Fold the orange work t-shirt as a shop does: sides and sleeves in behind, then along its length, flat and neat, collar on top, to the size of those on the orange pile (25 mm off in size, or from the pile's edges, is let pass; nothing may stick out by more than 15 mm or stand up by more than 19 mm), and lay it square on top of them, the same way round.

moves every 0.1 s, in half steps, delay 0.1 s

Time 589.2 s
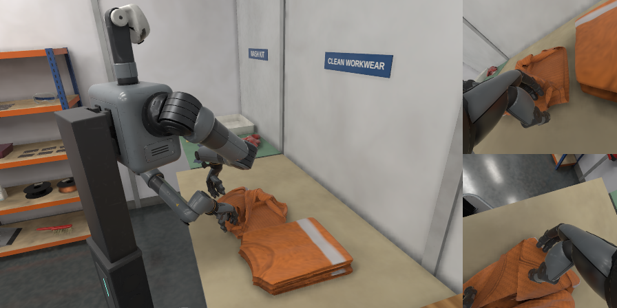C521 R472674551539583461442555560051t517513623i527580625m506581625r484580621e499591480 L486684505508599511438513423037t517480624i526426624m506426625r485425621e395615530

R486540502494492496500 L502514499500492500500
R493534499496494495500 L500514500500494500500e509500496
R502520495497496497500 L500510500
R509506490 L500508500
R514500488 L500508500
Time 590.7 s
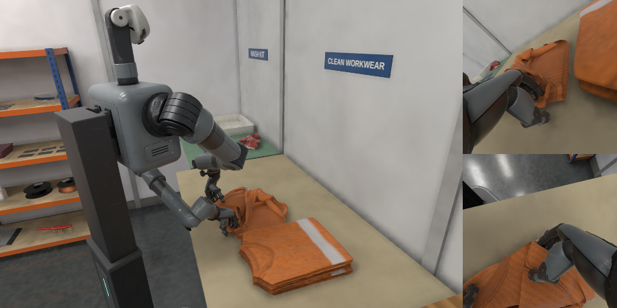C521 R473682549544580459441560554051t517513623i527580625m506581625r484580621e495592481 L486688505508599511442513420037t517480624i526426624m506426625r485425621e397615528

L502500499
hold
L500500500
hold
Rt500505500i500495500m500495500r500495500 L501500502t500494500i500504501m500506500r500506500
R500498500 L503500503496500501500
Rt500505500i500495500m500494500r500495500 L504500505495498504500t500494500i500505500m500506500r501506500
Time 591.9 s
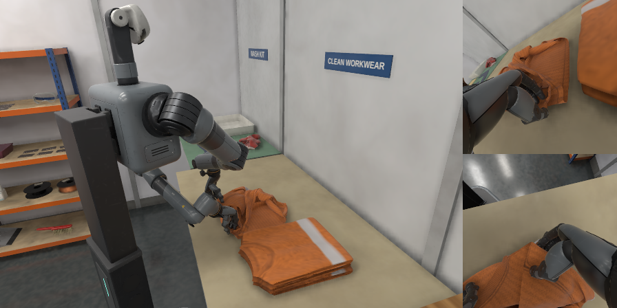C521 R473682548544580459441560554033t517521624i526571625m506570625r485570621e495592481 L487688506503600505442506419017t517471624i525437625m506438625r486437621e397615528

Rt500504500i500495500m500494500r501494499 L504500505t500495500i499507500m500506500r501506499
R500498500t500504500i499495500m500494500r501494500 L504500505t500495499i499508499m500506499r501506499
Rt500505500i499495500m500494500e505494502 L502498506t500495499i499508499m500506499r501506500
Rt500505500i499494500m500494499r500495500 L501498504t500495500i499507499m500506500
R500498500t500505500i499494500m500494499r501494500 L501500504m500505500r500505500
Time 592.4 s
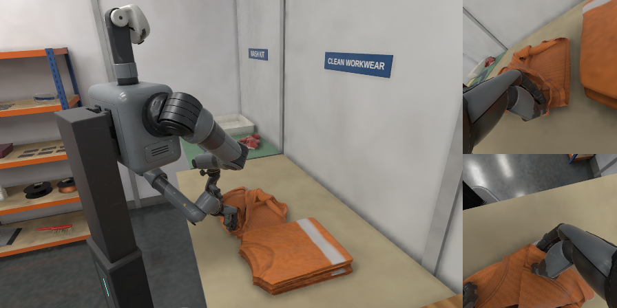C521 R473681548544580459441560554017t517528624i525563625m506560625r486560621e496591482 L488687508503600504442505418000t517462623i524449625m506448624r487447621e398615529

Rt500505500i499494500m500494500r501494500 L503500503t500496500m500504500r500505500
Rt500505500i499494500m500495500r501494500 L503498503t500494499
Rt500506500i499493500m500494500r501494500 Lt500493499
Rt500506499i499493499m500494499r501494499 Lt500492499
Rt500508499i499492498m500494499 Lt500494499i500503499
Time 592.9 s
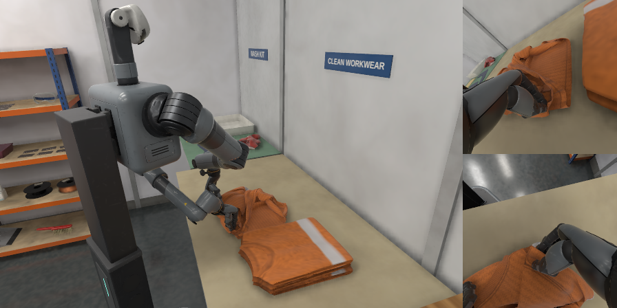C521 R473681548544580459441560554005t517532624i524555626m506552626r487551622e496591482 L488687508503600504442505418000t516461625i524450625m506452625r487453621e398615529

Rt500508498m500497498 Lt501489496i499507497m500504498
Rt501516495i499491496m500495497r500498500 Lt502482493i499511496m500506497
Rt502524492i499487495m500493496 Lt503478491i499513494m500507496
Rt503525492i499487495 Li499512495
hold
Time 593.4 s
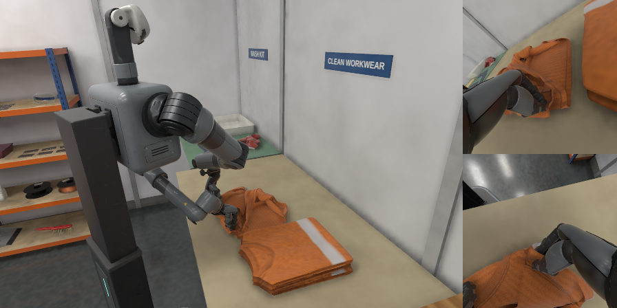C521 R473681548544580459441560554003t516532624i524552625m506551625r487549622e496591482 L488687508503600505442506418000t516459624i524451625m506452625r487453621e398615529

hold
Ri499487495
Rm500492496
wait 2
R500496500 L500498500
R502492499503500501500 L499496498
R502488499503502503500 L499492498
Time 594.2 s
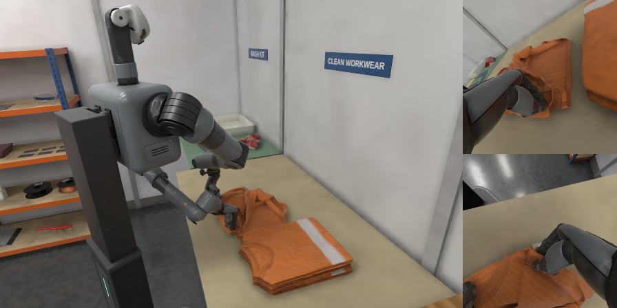C521 R473680549544580459441560554003t516532625i524551625m506551625r487549622e496591482 L488687508503600505442506419000t516459624i524451624m506452625r487453621e398615529

R502488499 L500492500
R502488499501502504500 L500492500502502499500
R503488501 L500492500
R503488501503500501500 L500492500t501499500i500499500m500497500r500496500
R503488501503500501500 L500492500i500498500
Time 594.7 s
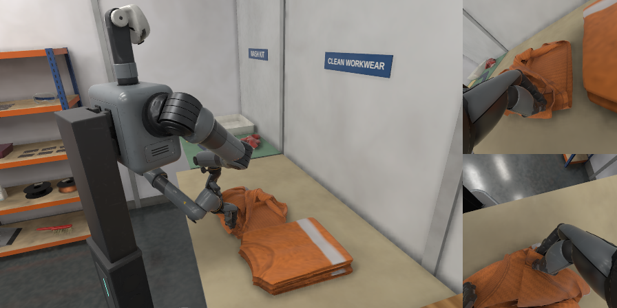C521 R473677549542582460440558556003t516532625i524551625m506551625r487549622e499591480 L488685508504600505442506419000t516459624i524451624m506452625r487453621e397615530

R503488501503502503500 L499492498
R503488501503502503500 L499492498
R503490501 L500492500
R501490502503502501500 L500492500
R503488501503502503500 L498492501
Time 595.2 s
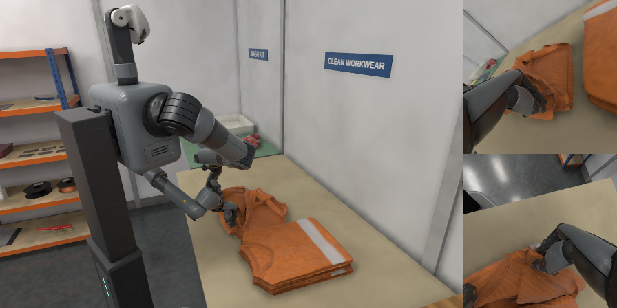C521 R474674549540584462440555558003t516532625i524551625m506552626r487549622e502590478 L488683508503600505442506419000t516461625i524450625m506449625r487449621e397615530

R503488501 L497492499501502497500
R503488501501502504500 L499492498i500498500
R503488501 L499492498
R503488501503500501500 L500492500
R505488502503500501500 L500492500t501498499i500498500
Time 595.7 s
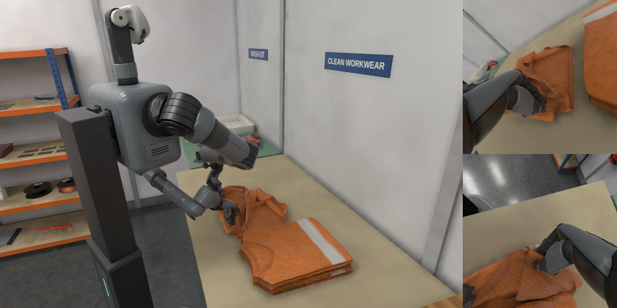C521 R474671549537585463439552560003t516532625i524551625m506552626r487549622e504590476 L488681508505600506441507420000t516461625i524450625m506449625r487449621e396615531

R505490502503502503500 L499492498
R503490503503502503500 L497492499
R503488501 L497492499t501497499
R504488500501502502500 L497492499500502500500i500498500
R505490502503502503500 L500492500t501496499i500498500
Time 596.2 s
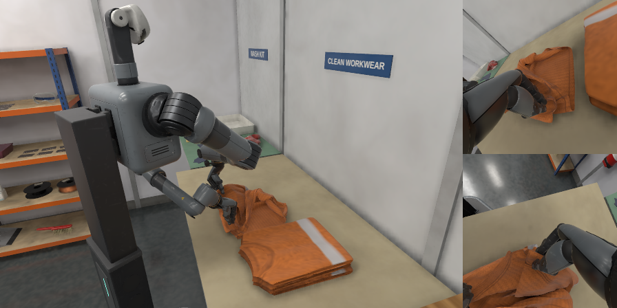C521 R476668550535587465439549562003t516532625i524551625m506552626r487549622e507589474 L488678508505600506440507420000t516461624i524450625m506449625r487449621e395615531

R505490502 L500492500i500498500e503498507
R505490502503500503500 L498492501502500499500i500498500
R505490502 L497494499
R505490502501502502500 L497494499t501497499
R503488503501502502500 L497492499i500498500
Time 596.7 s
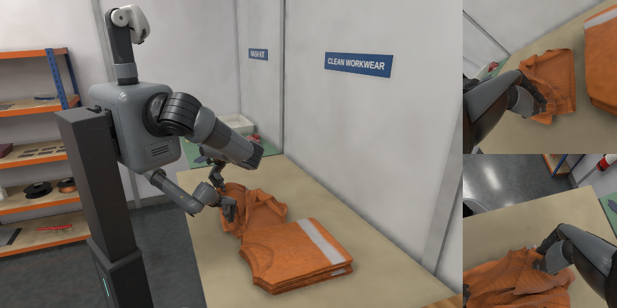C521 R477666551532589467439546564003t516532625i524551625m506552626r487549622e508588473 L488676508505600506440508420000t516461624i524450625m506449625r487449621e395615532

R505488502503502503500 L497492499
R506490504 L497492499500502500500i500498500
R505490502503502501500 L497492499i500498500
R505490502503502503500 L497492499t501496499i500498500
R505490502 L497492499
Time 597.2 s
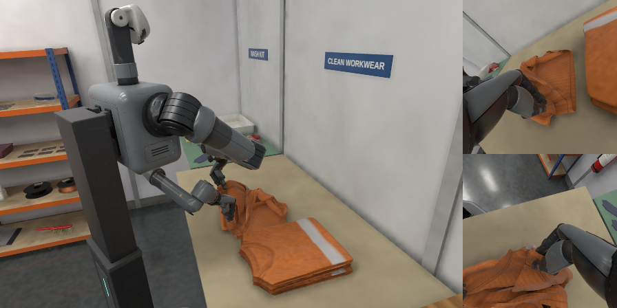C521 R478663552530590468439544566003t516532625i524551625m506552626r487549622e510588472 L487674507505600506439508421000t516461624i524451625m506449625r487449621e394615533

R505492502501500502500 L497494499502500499500
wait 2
Lt500497499i500497500
Li500497500
Li500497500
R500498500 Li500498500
hold
Lm500500499
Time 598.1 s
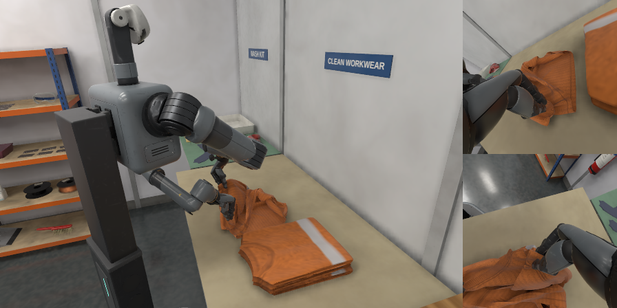C521 R479662552529591469439542567003t516532625i524551625m506552626r487549622e510587471 L487673507506600507440509421000t515461624i524451625m506449625r487449621e394615533

hold
Lt501496499
Li500498500
Li500498500m500501500
Li500498500
Li500498500
hold
Li500497500
Li500497500
Li500497500
Li500498500
Li500498500
hold
Li500497500
Li500497500
Li500497500
Lt501497499i500497500
Li500497500
Li500498500
Lt501496499i500498500
Li500498500
hold
hold
Li500497500
Li500497500
Li500497500
Li500497500
Li500497500
Lt500497499i500497500
Li500497500
Li500497500
Li500498500
hold
hold
Lt501496499
Li500497500
Li500497500
Li500497500
Li500497500
Li500497500
Li500497500
Lt501497499i500497500
Li500498500
hold
Lt501496499i500498500
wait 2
Li500497500
Li500497500
Li500497500
Li500497500
Li500497500
Li500497500
Li500497500
Li500497500
Li500497500
Li500497500
Li500497500
Li500497500
Li500497500
Li500497500
Li500497500
Lt500497499i500497500
Li500497500
Li500497500
Li500497500
Li500498500
Li500498500
Lt501496499i500498500
Li500497500
Li500497500
Li500497500
Li500497500
Lt501497499i500497500
Li500497500
Li500497500
Lt501496499i500498500
Li500498500
Li500498500
Li500497500
Li500497500
Li500497500
Li500497500
Li500497500
Li500497500
Li500497500
Li500497500
Li500497500
Li500497500
Li500497500
Li500497500
Li500497500
Li500497500
Li500497500
Li500497500
Li500497500
Li500497500
Li500497500
Li500497500
Li500497500
Li500497500
Lt501497499i500495501
R502488499503504501500 L497496499500502500500t500504500i501490501m500493501r499493501
R506474500505506502500 L496492500501506497500t500522502i502473504m500476503r498480502
R512462497508508503500 L496488500503508497500t500535501i503465501m500467501r497470501
R514458497508510503500 L496486500504508494500t501532499i503473498m500476499r497471499
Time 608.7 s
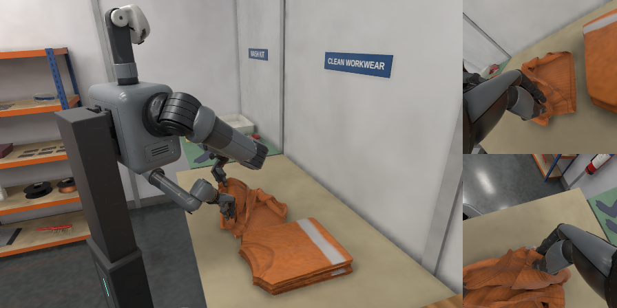C521 R480659552527591470440540569003t516532625i524551625m506552626r487549622e512587470 L486672507506600507438510422011t515467624i525438627m506440626r486440622e393615534

R517452495510512504500 L496484500504510494500t501519498i502484497m500484498
R519450494510512504500e526486468 L493484503504512494500t501507499i501493498m500491499r499490498
R523446493510514504500e526484468 L493482503506512493500
R527444493511514506500 L493480505506512493500
R531444492511514506500 L496480506506512493500
